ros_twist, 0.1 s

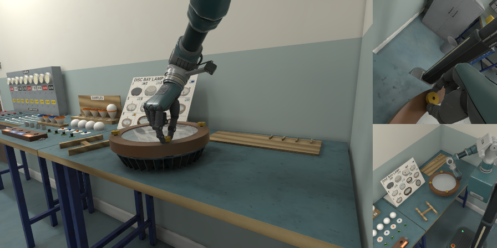R 354 -243 102, 0 0 -100, -99 11 0, 7, tips 12 32 124, 16 64 125, 6 45 63, -10 43 56, -22 42 51. Base. Camera -85 -577 249, 83 52 -21, 52 -85 -5

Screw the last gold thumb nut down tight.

twist: {linear: {x: 0.000, y: 0.000, z: 0.000}, angular: {x: -0.02, y: 0.01, z: -0.06}}
gripper: {position: 0.000}
thumb: {thumb_x: 0.000, thumb_y: 0.000, thumb_z: 0.000}
index: {index_x: 0.000, index_y: 0.000, index_z: 0.000}
middle: {middle_x: 0.000, middle_y: 0.000, middle_z: 0.000}
ring: {ring_x: 0.000, ring_y: 0.000, ring_z: 0.000}
little: {little_x: 0.000, little_y: 0.000, little_z: 0.000}
cmd_vel: {linear: {x: 0.000, y: 0.000}, angular: {z: 0.00}}
